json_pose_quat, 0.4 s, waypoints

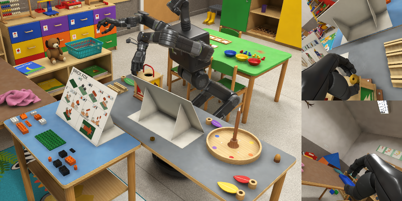R 514 -375 1070, 73 -22 -64, 61 -19 77, 26, tips 15 26 124, 24 67 126, 6 67 126, -10 41 66, -21 40 60. L 441 29 905, 0 0 -100, -73 -68 0, 26, tips 15 -26 124, 24 -67 125, 7 -67 125, -10 -40 66, -21 -39 60. Base. Camera 1269 1744 1812, -41 -76 -51, -88 47 2
{"right": {"position": [0.514, -0.375, 1.070], "rotation": [0.338, 0.729, 0.538, 0.252], "gripper": 0.026, "thumb": [0.015, 0.026, 0.124], "index": [0.024, 0.067, 0.126], "middle": [0.006, 0.067, 0.126], "ring": [-0.010, 0.041, 0.066], "little": [-0.021, 0.040, 0.060]}, "left": {"position": [0.441, 0.029, 0.905], "rotation": [0.001, 0.918, -0.397, 0.003], "gripper": 0.026, "thumb": [0.015, -0.026, 0.124], "index": [0.024, -0.067, 0.125], "middle": [0.007, -0.067, 0.125], "ring": [-0.010, -0.040, 0.066], "little": [-0.021, -0.039, 0.060]}, "base": [0.000, 0.000, 0.000]}

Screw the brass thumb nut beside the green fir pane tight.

{"right": {"thumb": [0.015, 0.026, 0.125], "little": [-0.022, 0.039, 0.059]}, "left": {"position": [0.440, 0.028, 0.905], "rotation": [-0.001, 0.989, -0.147, -0.002], "gripper": 0.015, "thumb": [0.016, -0.036, 0.122], "index": [0.023, -0.062, 0.125], "middle": [0.006, -0.061, 0.124], "ring": [-0.010, -0.040, 0.064], "little": [-0.021, -0.039, 0.058]}}
